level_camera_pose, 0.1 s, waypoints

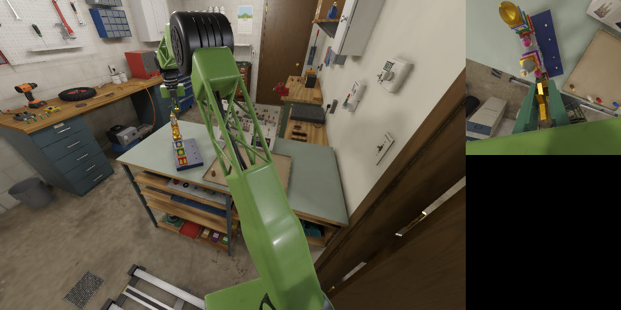R -303 373 865, 0 100 0, 95 0 31, 18. Base. Head -14 38. Camera 691, 0 61 79, 100 0 0
R424593466500600500595500531018 B500500500 E500500

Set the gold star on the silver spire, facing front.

R415594469500600500594500535000
